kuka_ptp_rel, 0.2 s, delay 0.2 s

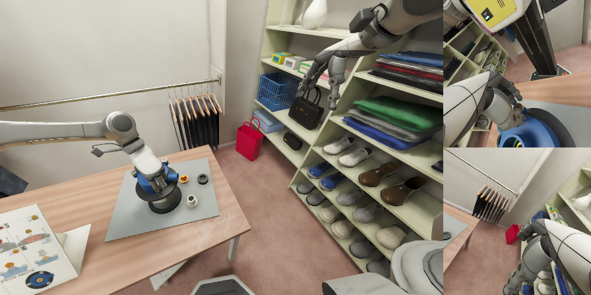R joints 64 84 -17 113 -93 100 -138, 499 -324 527, 0 0 -100, 100 0 0, 104, tips 9 -10 133, 25 112 135, 7 113 135, -11 113 131. L joints 84 67 -98 103 -50 65 80, 475 190 231, 7 4 -100, 70 71 8, 29, tips 15 -29 134, 26 -73 135, 7 -73 135, -11 -44 71. Torso joints 765. Base. Camera 138 -12 699, 73 -10 -68, -13 -99 0

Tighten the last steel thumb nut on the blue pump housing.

R: PTP_REL {A1 0.13, A2 -0.13, A3 -0.12, A4 -0.07, A5 -0.09, A6 0.07, A7 0.01}
L: PTP_REL {A1 -0.27, A2 0.22, A3 0.06, A4 0.06, A5 0.26, A6 -0.42, A7 0.26}
